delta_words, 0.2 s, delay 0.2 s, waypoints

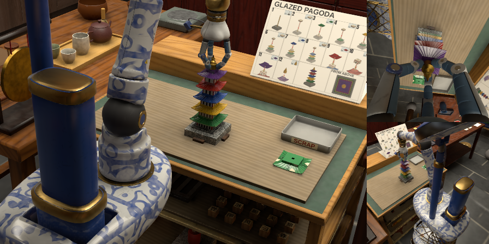R 123 708 1606, 0 100 -1, 76 1 65, 19, tips 0 -18 146, 15 7 146, -15 9 146. Base. Camera 1777, 2 50 87, 100 -4 0

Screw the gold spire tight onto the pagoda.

R up 2 near 1 cw 54 close 14t500514493i478493488m518486487 B500500500
